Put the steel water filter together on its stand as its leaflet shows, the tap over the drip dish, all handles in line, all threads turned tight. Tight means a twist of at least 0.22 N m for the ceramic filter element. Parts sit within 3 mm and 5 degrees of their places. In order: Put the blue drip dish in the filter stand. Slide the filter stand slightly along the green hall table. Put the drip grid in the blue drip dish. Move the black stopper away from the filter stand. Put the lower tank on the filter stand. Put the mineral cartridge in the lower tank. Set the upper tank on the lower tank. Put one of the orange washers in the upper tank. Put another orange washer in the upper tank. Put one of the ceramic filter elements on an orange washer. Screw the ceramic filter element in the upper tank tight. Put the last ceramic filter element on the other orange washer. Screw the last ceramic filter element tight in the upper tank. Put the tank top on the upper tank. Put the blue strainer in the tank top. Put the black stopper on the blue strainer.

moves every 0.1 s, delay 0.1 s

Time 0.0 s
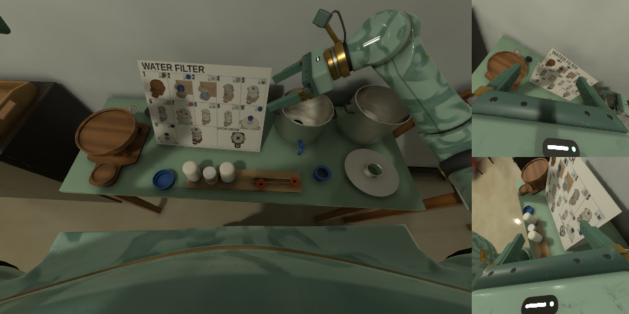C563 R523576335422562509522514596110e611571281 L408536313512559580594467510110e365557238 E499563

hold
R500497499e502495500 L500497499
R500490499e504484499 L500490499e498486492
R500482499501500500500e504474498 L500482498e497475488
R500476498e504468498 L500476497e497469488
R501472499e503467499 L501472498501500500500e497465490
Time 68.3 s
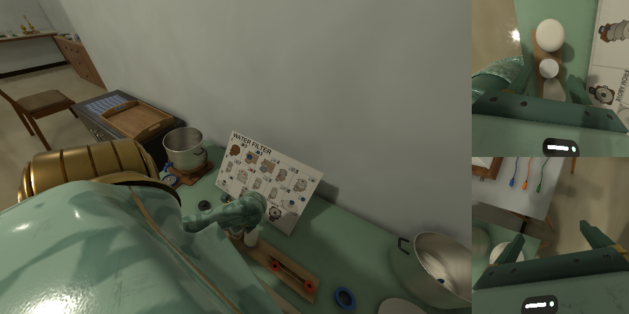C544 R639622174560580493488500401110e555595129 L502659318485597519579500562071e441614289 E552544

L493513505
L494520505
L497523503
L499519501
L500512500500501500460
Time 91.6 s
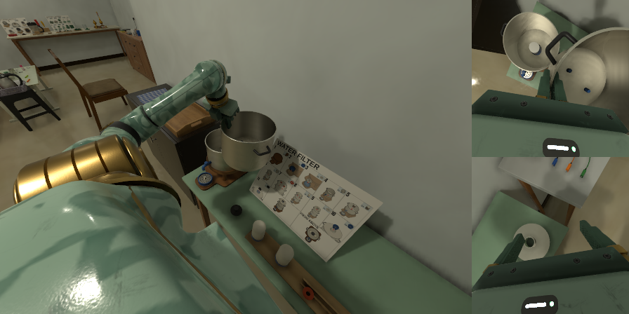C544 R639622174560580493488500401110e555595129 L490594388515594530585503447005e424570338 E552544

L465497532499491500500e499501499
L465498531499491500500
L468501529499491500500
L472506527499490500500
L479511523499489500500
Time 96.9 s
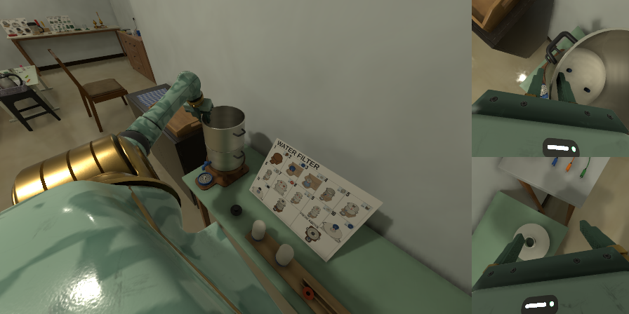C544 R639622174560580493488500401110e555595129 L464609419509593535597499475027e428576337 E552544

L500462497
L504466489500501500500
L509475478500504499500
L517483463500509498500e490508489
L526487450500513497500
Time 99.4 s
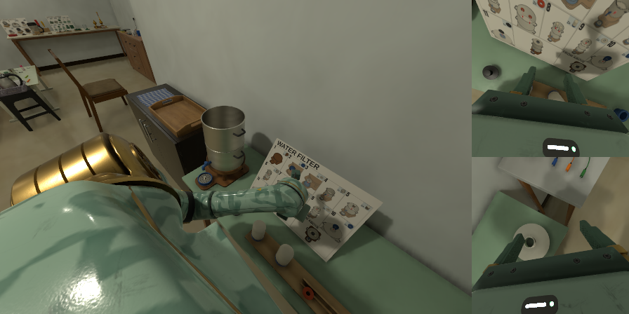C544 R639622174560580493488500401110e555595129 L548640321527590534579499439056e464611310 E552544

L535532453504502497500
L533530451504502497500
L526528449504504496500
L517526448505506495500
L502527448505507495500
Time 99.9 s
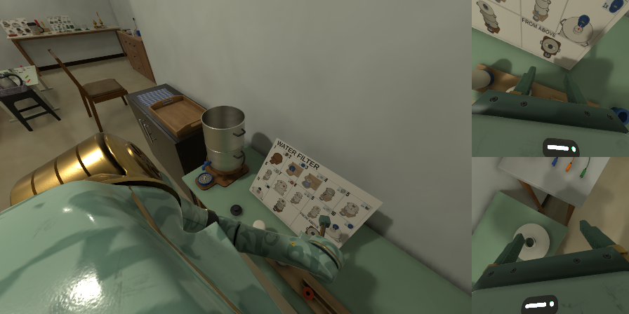C544 R639622174560580493488500401110e555595129 L566656296532586540577501436056e479614297 E552544

L488528450505507495500
L481525458503506495500
L481520467502505496500
L486514478501503498500
L492509487500502499500
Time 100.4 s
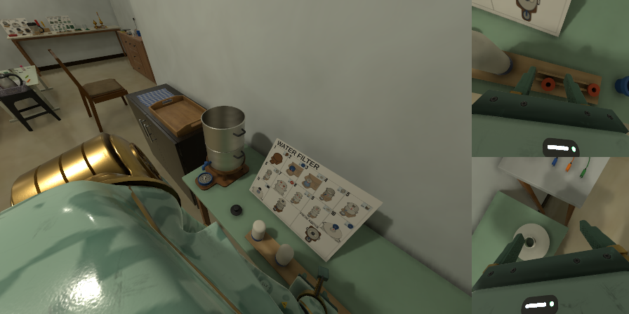C544 R639622174560580493488500401110e555595130 L561669273543579543570500429056e476616288 E552544

L497504494
hold
L499500499
hold
hold
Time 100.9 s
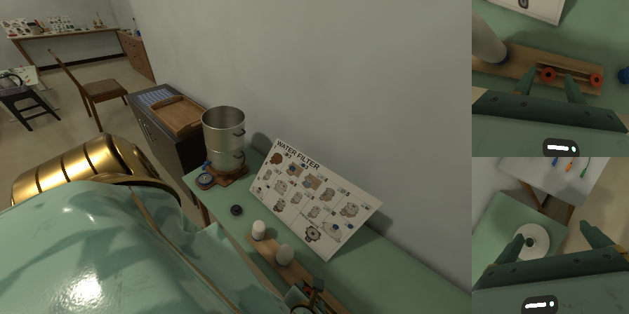C544 R639622174560580493488500401110e555595129 L559671269545579542569499427056e475616287 E552544

hold
L502503502
L503507504
L503512504
L502515503
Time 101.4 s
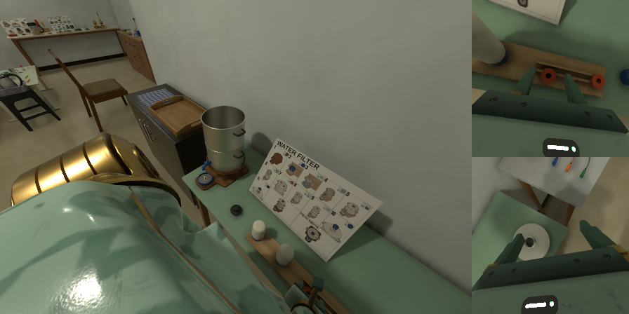C544 R639622174560580493488500401110e555595129 L560673270545579542569500427056e476616287 E552544

L501512501
L500507500499501500460
L500503500500501500460
L500501500500500500460
L500500500500499500490
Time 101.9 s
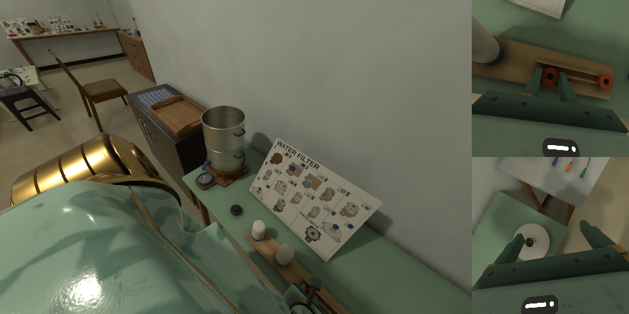C544 R639622174560580493488500401110e555595129 L560678270545579541568499427032e477616287 E552544

L499500500500499500490
L499500500500500500490
hold
hold
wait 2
L500491501
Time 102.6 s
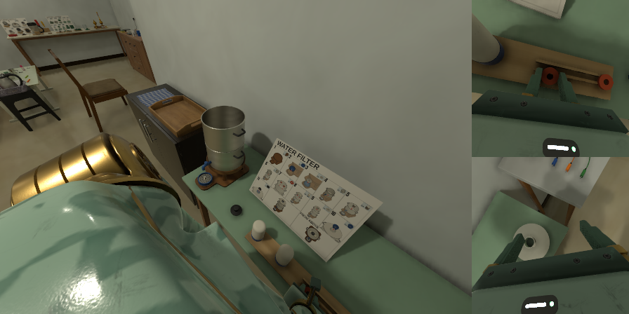C544 R639622174560580493488500401110e555595129 L560678270545579542569499427032e477616287 E552544

L499481504499500500500
L497468513496499499500
L495457522494500497500
L495450530492501495500
L496449536491501494500e480491538
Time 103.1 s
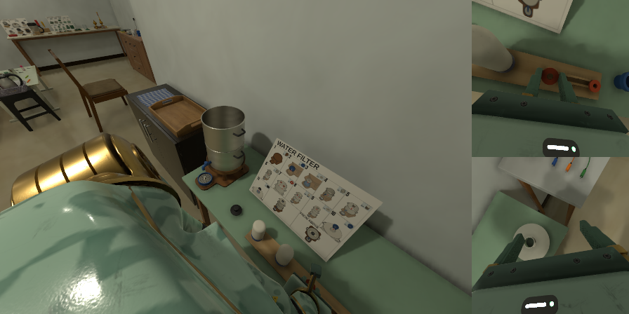C544 R639622174560580493488500401110e555595130 L559666275546581537569494428032e471616293 E552544

L493455542491500494500
L489462548491500494500
L487466553492499494500
L487467556493497494500
L488468556494495495500
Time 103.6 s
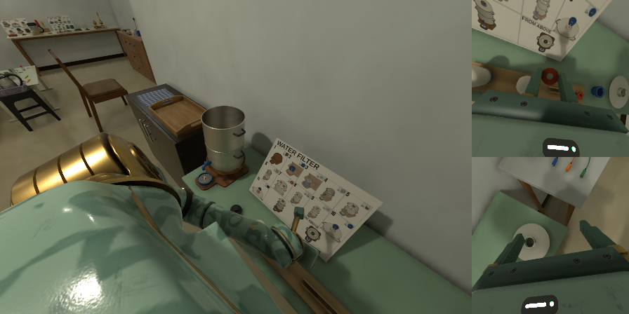C544 R639622174560580493488500401110e555595129 L554643299555580524567475430032e458608315 E552544

L489468556496493496500
L488468557498492498500
L487468558499490500500
L486468558500488503500
L485468558501487504500
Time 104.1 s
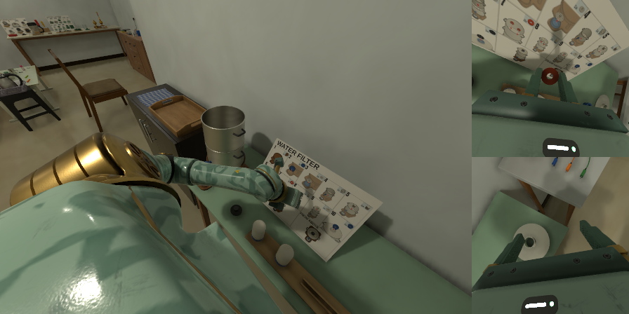C544 R639622174560580493488500401110e555595129 L547626329556579526574466442032e447591333 E552544

L484468558501486505500
L482469557500486505500
L480469556500485505500e498477513
L478468555500484505500
L476469554499484506500
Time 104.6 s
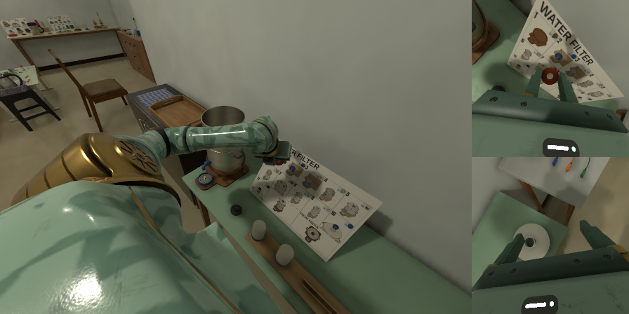C544 R639622174560580493488500401110e555595129 L538610360541583539589473462032e444577343 E552544

L474470554498483506500
L470470552497481506500
L466471550497480506500
L461476548496479507500
L457485546494478508500
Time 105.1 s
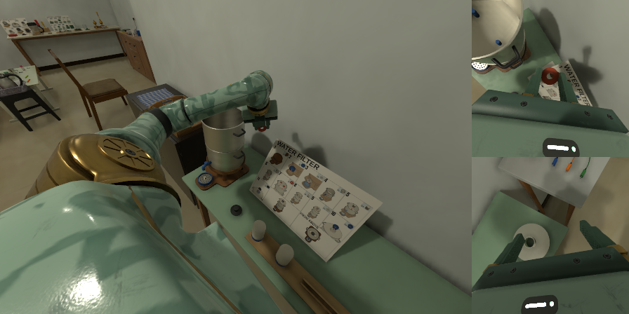C544 R639622174560580493488500401110e555595129 L523594389518588544598483495032e445565349 E552544

L451498542493477509500
L447510538492476508500
L447523531492476506500
L450534523494478504500
L458545515496481502500
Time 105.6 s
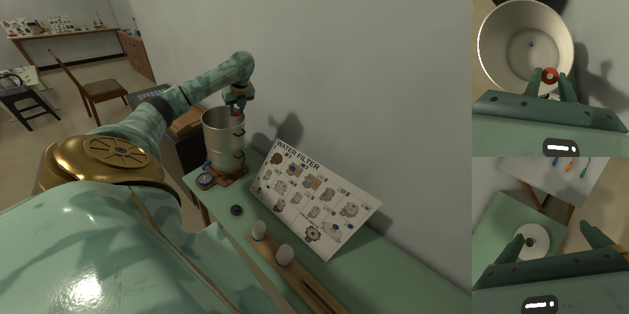C544 R639622174560580493488500401110e555595129 L497595410489594532593498537032e446559351 E552544

L469551509498485500500
L481548505500490499500
L490541502501495499500
L495530500501498499500
L498519500
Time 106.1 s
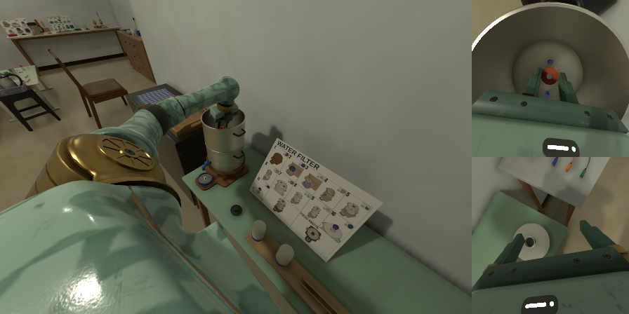C544 R639622174560580493488500401110e555595129 L482618415481595525581500559032e443564348 E552544

L499508500
hold
hold
hold
L500500500
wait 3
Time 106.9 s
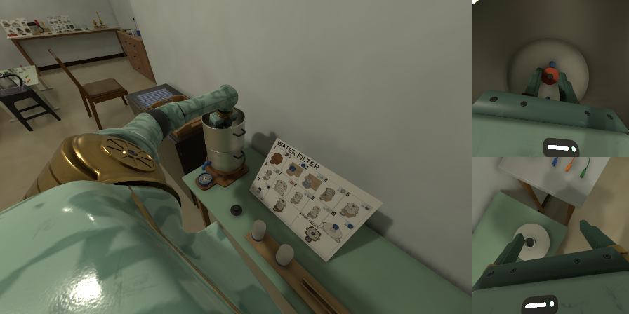C544 R639622174560580493488500401110e555595129 L482623415482595525581500559032e443566348 E552544

hold
L498499502
L497499505
L497499505
L496499505
L496499505
L496499504
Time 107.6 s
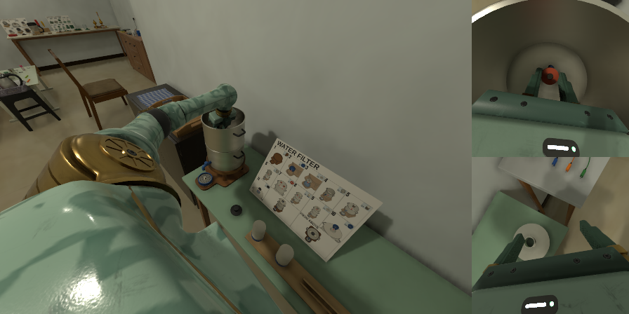C544 R639622174560580493488500401110e555595129 L481623417482595525581500559032e444566348 E552544

L497499504
L497499505
L497499505
L497499504
hold
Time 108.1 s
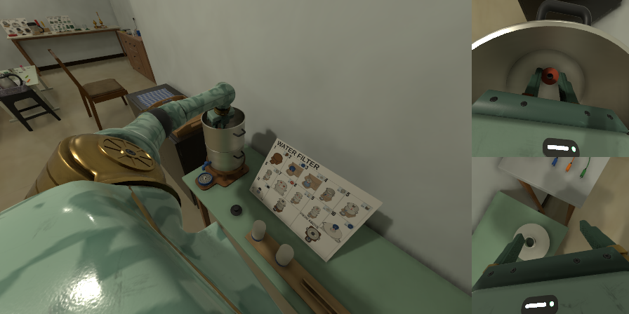C544 R639622174560580493488500401110e555595129 L479623420482595525581500559032e445566348 E552544

hold
L500502499
L500503499
L501504499
L501504500
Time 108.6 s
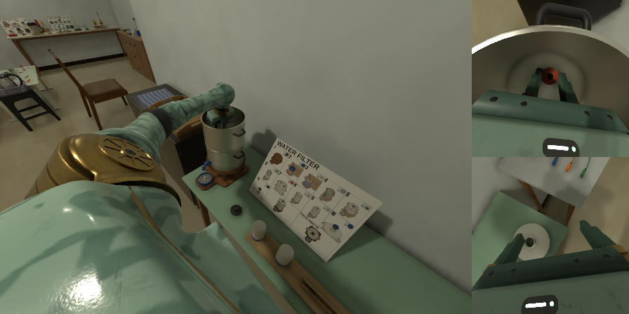C544 R639622174560580493488500401110e555595129 L478623420482595525581500559032e445566348 E552544

L500504500
L500506500
L499506501
L500505500
L500505500
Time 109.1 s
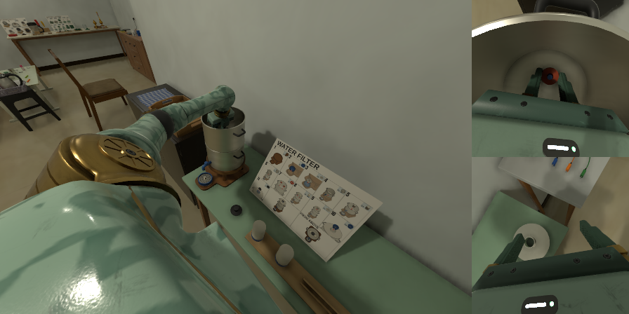C544 R639622174560580493488500401110e555595129 L479626420482595525581500559032e446567348 E552544

L500505500
hold
hold
hold
L500499500500500500515
hold
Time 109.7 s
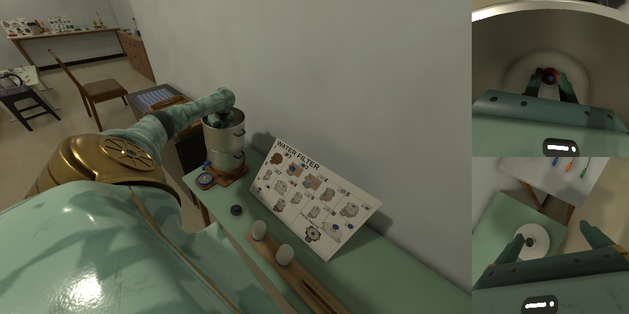C544 R639622174560580493488500401110e555595129 L479628420482595525581500559032e446568348 E552544

hold
hold
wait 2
L500491500
L500481500
L499465500
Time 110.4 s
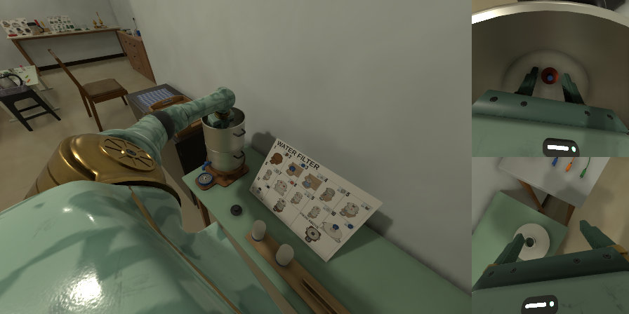C544 R639622174560580493488500401110e555595129 L479627420482595525581500559047e446567348 E552544

L500455499
L505454500501502500500
L511458500502504499500
L522459500503508498500
L533458499505512497500
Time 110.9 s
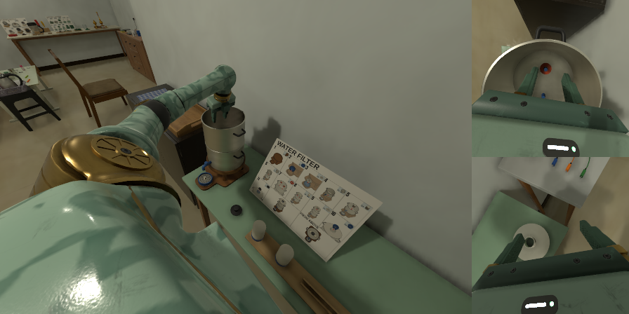C544 R639622174560580493488500401110e555595129 L481605420483595527582498557047e444560350 E552544

L547467497507516496500
L557478493509519496500
L562487485509521495500
L561494476509521494500e512514498
L555504469508520495500
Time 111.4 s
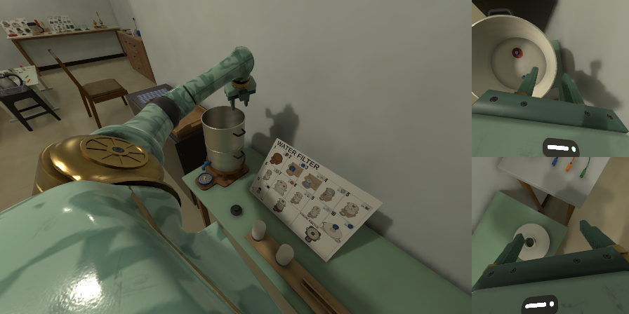C544 R639622174560580493488500401110e555595129 L507590417501591542595486528047e451560351 E552544

L548512465507519495503
L542520460506519496500
L539527455505519497500
L536529451504518498500
L533528449503517500504
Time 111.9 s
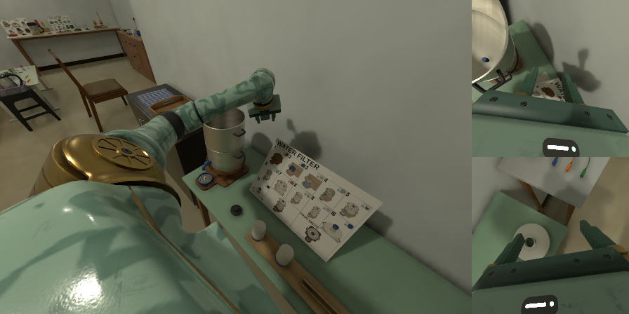C544 R639622174560580493488500401110e555595129 L533598397524584549597477491047e453570349 E552544

L531529447502517501500
L528529447502517501500
L525528445502517501500
L524528444501516501500
L522528443501516501503e513523486
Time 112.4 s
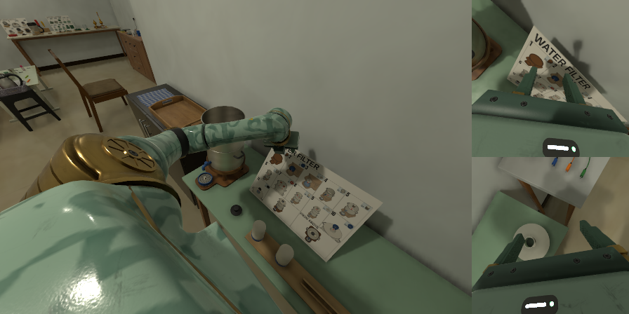C544 R639622174560580493488500401110e555595129 L549613369538582543589480460051e456580344 E552544

L521528443501516501500e513524485
L520528443501517501500e513522484
L519527442501517501500
L518527441501517501500
L517528441500517501500
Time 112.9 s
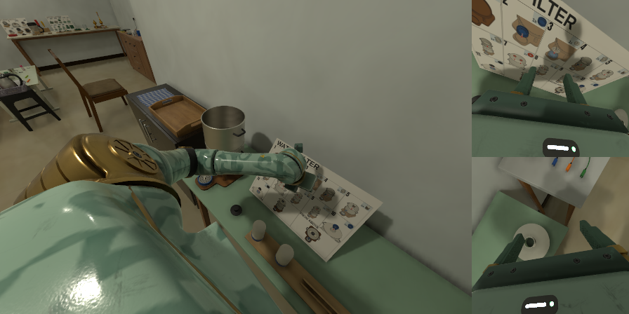C544 R639622174560580493488500401110e555595129 L560628338548582532573483434054e464591336 E552544

L516529442500516502500
L515528441500516503500
L514528440500516504500
L514528441500516505500
L513528441500516507500
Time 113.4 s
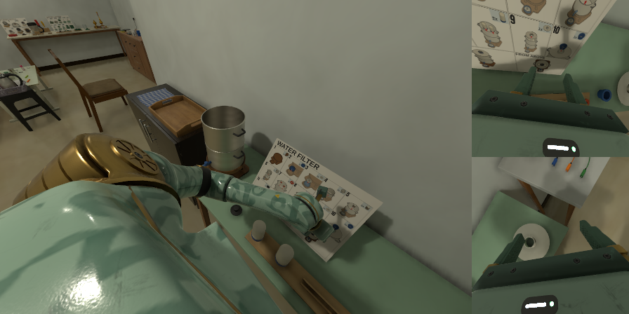C544 R639622174560580493488500401110e555595129 L569643306551584517551486415054e474600325 E552544

L512528441501516508500e530511471
L512529442501516508500e531509468
L512529441501516508500
L512527442502515508500
L511526445503514508500
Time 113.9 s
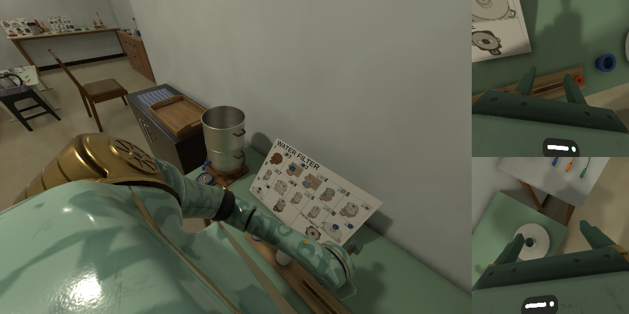C544 R639622174560580493488500401110e555595129 L576659274542591505525494403054e491605309 E552544

L509522454502513507500
L507517463502510505500
L505512475501507503500
L503507485500504502500
L501503494500502501500
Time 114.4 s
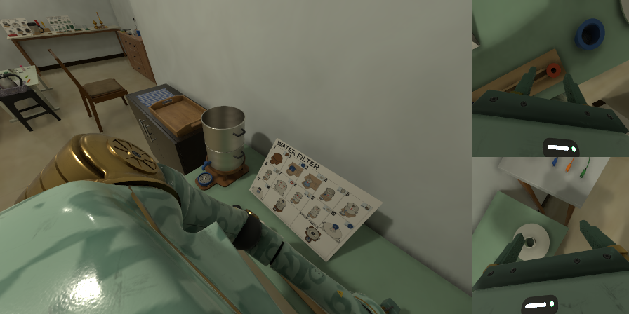C544 R639622174560580493488500401110e555595130 L581670252532595501504500400054e505604292 E552544

hold
hold
hold
hold
L502504500
L505509501
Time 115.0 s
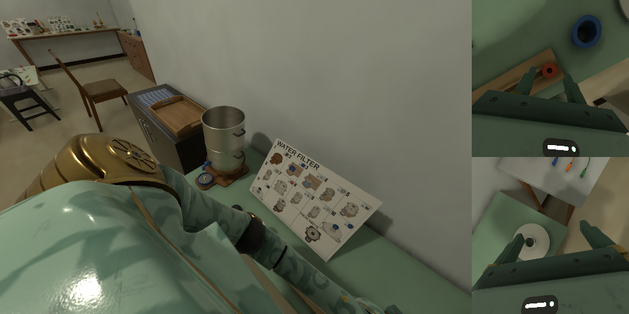C544 R639622174560580493488500401110e555595129 L581671250531595501503500400054e506604291 E552544

L506513501
L504516500
L501513500
L500508500500501500460
L500503500500501500460
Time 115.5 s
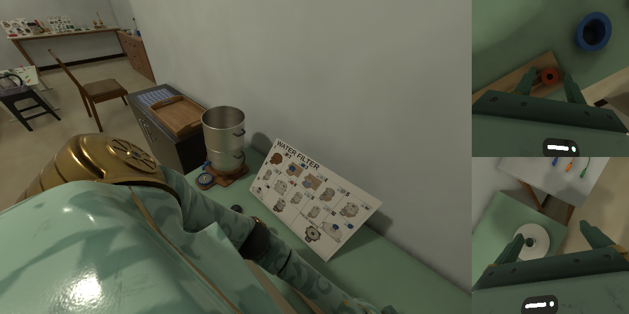C544 R639622174560580493488500401110e555595130 L583678250531595501503500400054e508603288 E552544

L500501499499499500460
L499501499500499500490
L499501500500500500490
L499501500500500500490
hold
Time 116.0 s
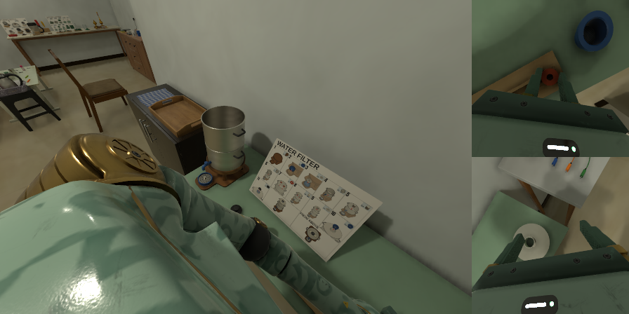C544 R639622174560580493488500401110e555595130 L583678250531595501503500400033e508603287 E552544

hold
hold
L498493502499498500500
L495483505497495499500
L484475512491488497500
L470471520484481495500
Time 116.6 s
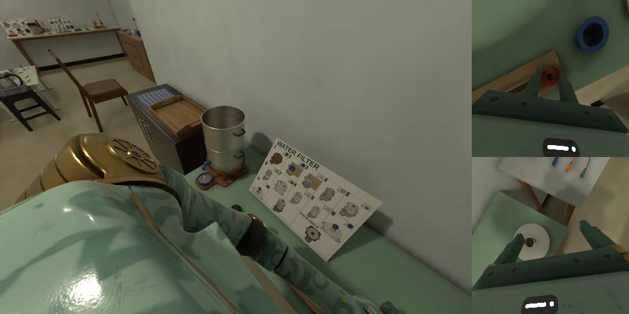C544 R639622174560580493488500401110e555595130 L582673252532595499508497400033e506604290 E552544

L457470524477479492500
L450470524474479491500e421511542
L451470530476473493500e420505531
L456469537478466496500e426499520
L463468545481459500500
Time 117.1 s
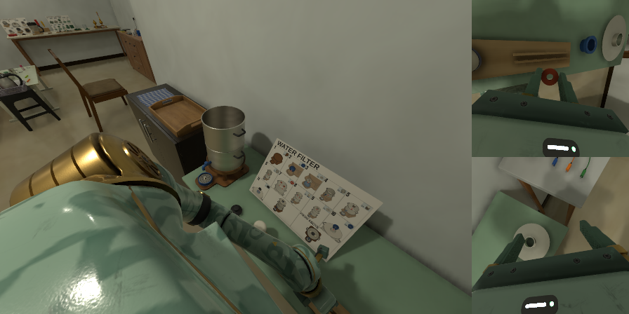C544 R639622174560580493488500401110e555595129 L559657265549585480546456423033e472610310 E552544

L467468550483455503500
L471468554484452506500
L475468556485449508500e474499491
L478468556485448509500e488503488
L480468556484448508500e499505490
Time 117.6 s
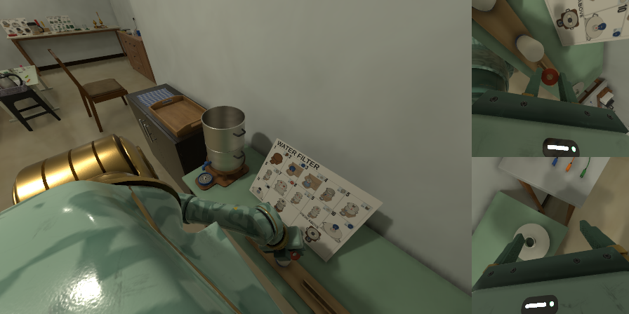C544 R639622174560580493488500401110e555595129 L543640293551586499586449500033e447608312 E552544

L481468555483449507500e507505495
L482468555483449505500e513503501
L483468555482449502500e514499508
L483467555482449500500e511493518
L483467555482449497500e504486526
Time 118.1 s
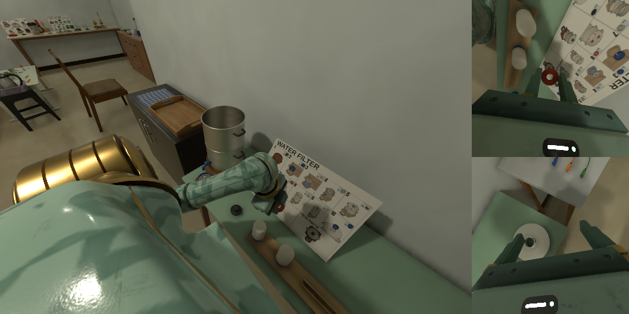C544 R639622174560580493488500401110e555595129 L533623322538592512547470583033e449608312 E552544

L482467556483449494500e496480531
L480466556485449491500e489478529
L478466556487450489500e486478525
L476467555488451488500e484479520
L474468555488453487500e484479518
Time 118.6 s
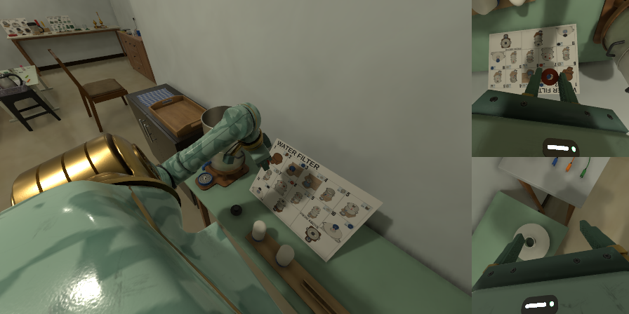C544 R639622174560580493488500401110e555595129 L523605352536591520456498590033e446598326 E552544

L471470554488454488500e484478516
L469471554487455488500e485476516
L469471553485455488500e486471518
L471473552482455489500e489466521
L475475551479455490500e494461524
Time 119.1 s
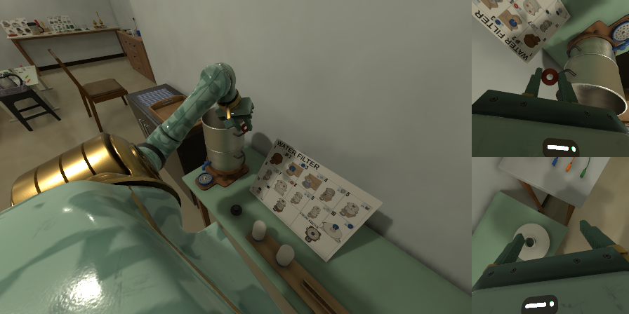C544 R639622174560580493488500401110e555595129 L507590381535590527407529523033e438585335 E552544

L480480550477456491500e500459524
L486494544475460494500e510466521
L490511537474465497500e520477517
L490531527474472500500e524490511
L486546518475479502500e526499507
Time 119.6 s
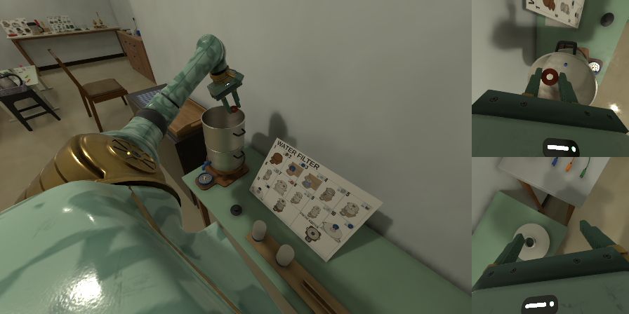C544 R639622174560580493488500401110e555595129 L498587404529595508424528441033e441566347 E552544

L483556508479488504500e523506503
L483559501483495504500e521509501
L487553498489500504500
L492545498494501503500
L496531498498501502500
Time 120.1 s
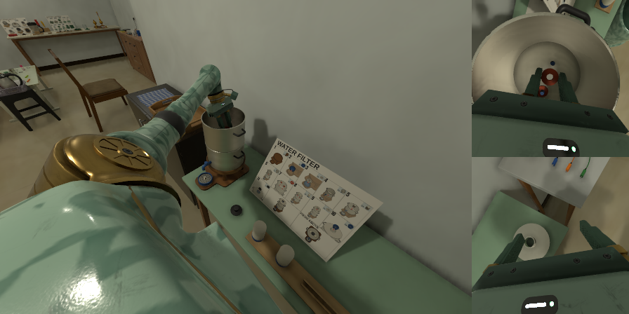C544 R639622174560580493488500401110e555595129 L490615407525595481434502425033e453568349 E552544

L499520499
L500509499
L501503499
hold
hold
